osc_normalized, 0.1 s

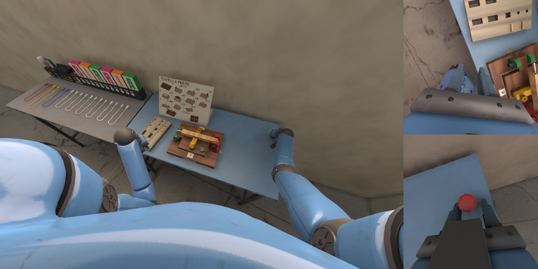R 696 -433 43, 53 -17 -83, -30 -95 0, 48. L 377 382 197, 21 11 -97, 73 -67 8, 34. Base. Camera 100 11 870, 53 8 -84, 16 -99 0

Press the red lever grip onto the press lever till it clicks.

[0.020, -0.007, -0.027, 0.000, 0.000, 0.000, -0.02, 0.000, 0.000, 0.000, 0.000, 0.000, 0.000, 0.27, 0.000, 0.000, 0.000]
